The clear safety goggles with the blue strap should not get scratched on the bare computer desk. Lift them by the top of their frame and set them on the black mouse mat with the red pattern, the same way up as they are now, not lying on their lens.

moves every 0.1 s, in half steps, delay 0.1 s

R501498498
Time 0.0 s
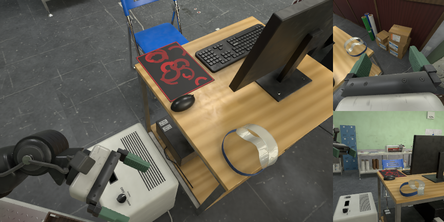C556 R485604275590529468470490405094e419595281

R513502506503504503500
R533508517507508506500
R559518533512514509500
R582526543515518514500
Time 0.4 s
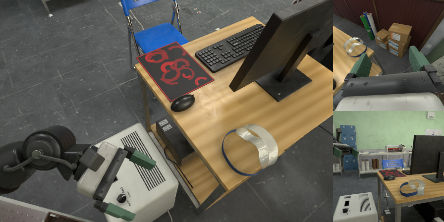C556 R489605277588532466467492406094e422595283

R594532551516522517500
R597532554518524517500
R595534553520524518500
R595534553520524518500
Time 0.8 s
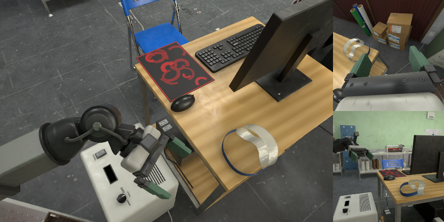C556 R507612287578546458453498412094e444594296

R595536553518524517500
R595536553518524517476
R595536553520524518500
R595534553520522518500
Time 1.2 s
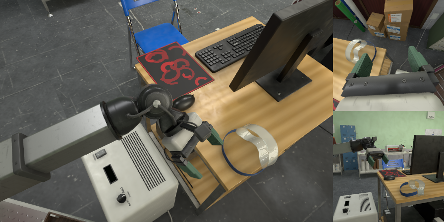C556 R526619298564560452439502421074e470594309

R595532555518522517500
R595528555518524517500
R596526557519524515500
R596524557521524516500
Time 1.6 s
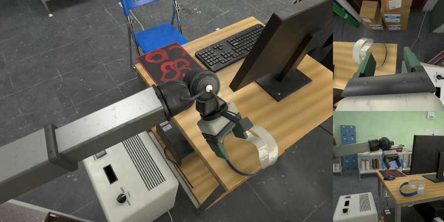C556 R545626309548573452426504432070e496594320

R594526557520524518500
R594526557520524518500
R591530556519522515500
R582534549517520515500
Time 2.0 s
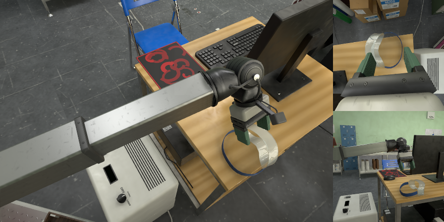C556 R564632321531584456416503446070e524593331

R564536538513516512500
R545532525510512509500
R524520513507508506500
R510508503
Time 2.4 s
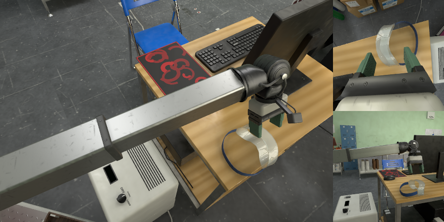C556 R576639329520590460410500456070e543597337

hold
hold
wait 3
R501494498
hold
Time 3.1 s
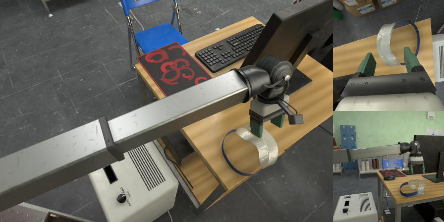C556 R577640329519590461410500456070e545598337

hold
hold
R512518501
R525540501500502500500
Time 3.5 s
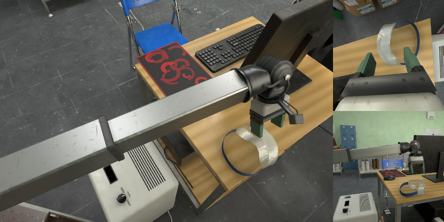C556 R577640329519590461410500456070e545597337

R529562493500504500500
R523566484500504500496
R514560481
R509542484
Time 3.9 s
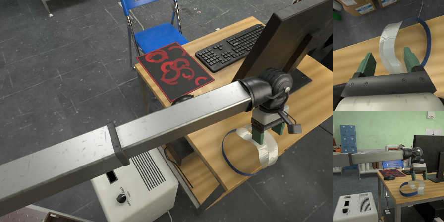C556 R582652327518590460409500458070e550607336

R506528487500500500496
R505520489
R502510492500500500496
hold
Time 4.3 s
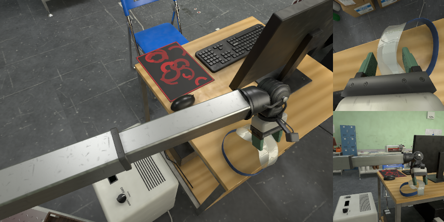C556 R583658325518590460409499458059e552614334

R501496498501500498496
hold
R498496499500500500496
hold
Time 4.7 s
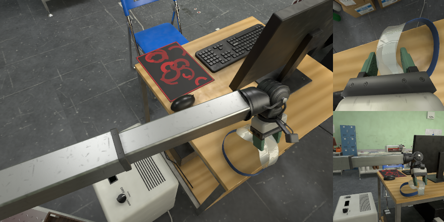C556 R583659325519590460409500458051e551615334

R501496498502500501496
R501498498
R501498498500500500496
hold
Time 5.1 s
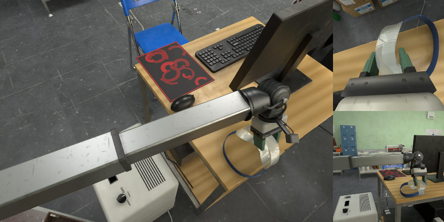C556 R583659325518590461409500458049e552615334

hold
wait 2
R498478499
R496458501
R488432505
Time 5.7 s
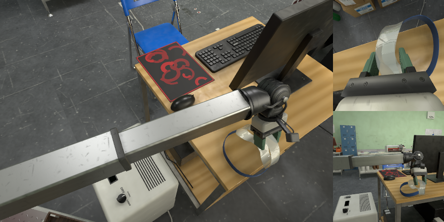C556 R583656325518590460409500458049e551614334

R483424510
R480428511
R483446510
R490470506
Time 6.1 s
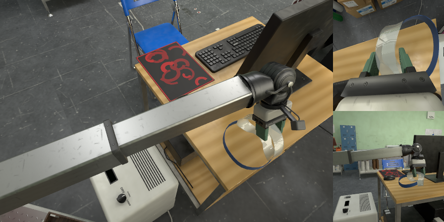C556 R580643327518590460409500458049e549602336

R496486501
hold
hold
R483496516500492500500
R464494534500482500500
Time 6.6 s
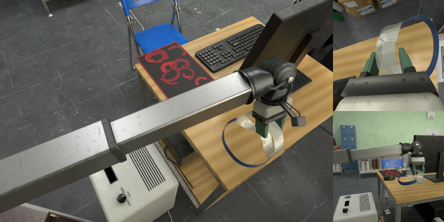C556 R579641328518590460409500458049e548599336

R439492558500472500500
R429492570500466500500
R422494582502462501500
R424496587502462501500
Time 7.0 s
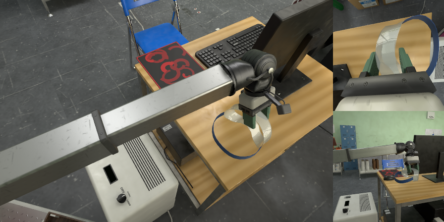C556 R569640338525590464417500444049e535598344

R427498592502462501500
R431500595500460500500
R434500596500460500500
R440502598500462500500
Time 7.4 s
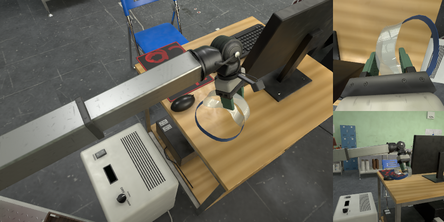C556 R554640356533590472436500424049e517598357

R443502603502462501500
R444502605502462501500
R447500604500460500500
R448500606500460500500
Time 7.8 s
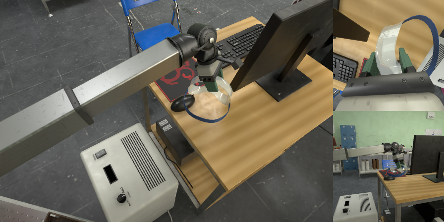C556 R542641377539590482458500409049e503599371

R446498606500462500500
R447496604502462501500
R443494603502462501500
R443492603502460501500
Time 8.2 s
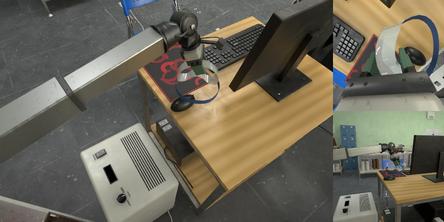C556 R531641398543590493484500401049e492599385

R441492604500460500500
R441494602500462500500
R440500600500464500500
R441508596502468501500
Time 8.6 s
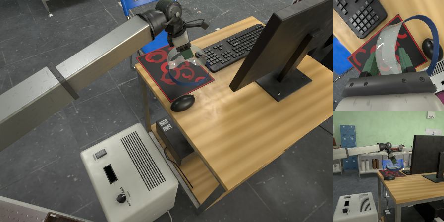C556 R520641419543590504511500401049e481599399

R449528581502480501500
R460544562
R476552535
R487548517
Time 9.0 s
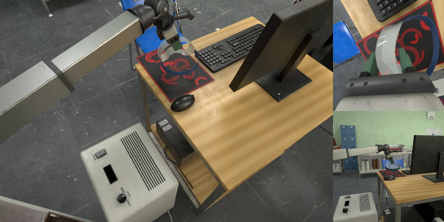C556 R510646436542590511526500403049e473604412

R495542505
R500530500
R501522498
R501516498
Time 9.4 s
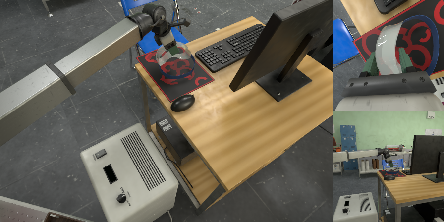C556 R508655439542590512526500403049e471612414

R501508498
hold
hold
R501500496500500500525
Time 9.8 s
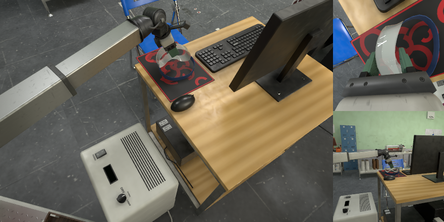C556 R508658439542590511526500403049e471614414

hold
hold
hold
R496486499500500500508
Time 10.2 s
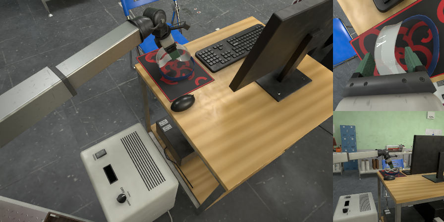C556 R508658439542590511526500403074e471614414

R490468497
R483444493500500500512
R475422491
R472406490
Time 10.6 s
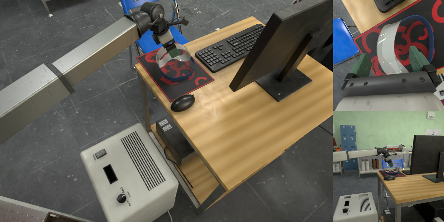C556 R506651438542590511526500403094e470610414

R470400490
R474410491
R479430494
R486454496
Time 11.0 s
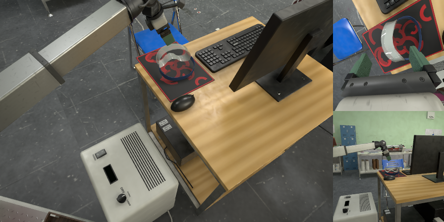C556 R500633437542590511526500403094e464593412

hold
hold
R501498498
hold
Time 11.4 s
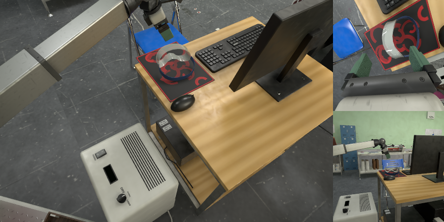C556 R499630436542590511526500403094e463588412

hold
hold
hold
hold
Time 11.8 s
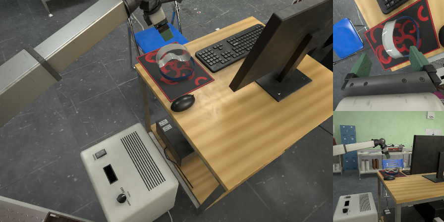C556 R499630436542590511526500403094e462588412

hold
hold
hold
hold
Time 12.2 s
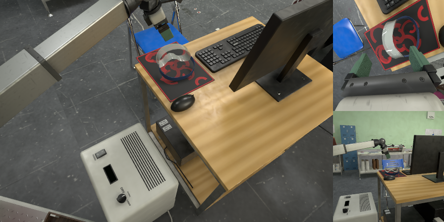C556 R499630436542590511526500403094e462589412

done
